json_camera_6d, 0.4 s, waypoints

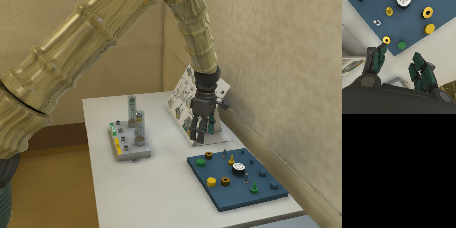R 114 71 1177, -3 89 45, -55 36 -75, 66. Base. Camera 743, 3 -89 -45
{"arm": {"position": [0.114, 0.071, 1.177], "rotation": [0.834, 0.270, -0.482, -0.551, 0.356, -0.755], "gripper": 0.066}, "base": [0.000, 0.000, 0.000]}

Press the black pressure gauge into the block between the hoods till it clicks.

{"arm": {"position": [0.248, 0.151, 1.154], "rotation": [0.805, 0.285, -0.521, -0.593, 0.349, -0.726], "gripper": 0.066}, "base": [0.000, 0.000, 0.000]}
